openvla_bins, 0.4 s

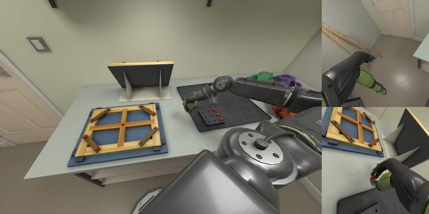R 167 17 619, 1 71 70, -90 -30 31, 7, tips 15 36 124, 24 59 125, 6 58 125, -10 42 57, -22 41 52. L -524 192 -9, 0 70 71, 96 20 -20, 96, tips 15 12 123, 21 -106 124, 4 -106 125, -13 -107 122, -28 -104 102. Base. Head -38 45. Camera 551, 0 -71 -71

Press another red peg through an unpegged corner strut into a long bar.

49 122 135 128 133 134 0 128 128 128 128 128 128 128 128 128 128 128 128 128 128 128 128 128 128 128 128 128 255 128 128 128 128 128 128 128 128 128 128 128 128 128 128 128 128 128 128 128 128
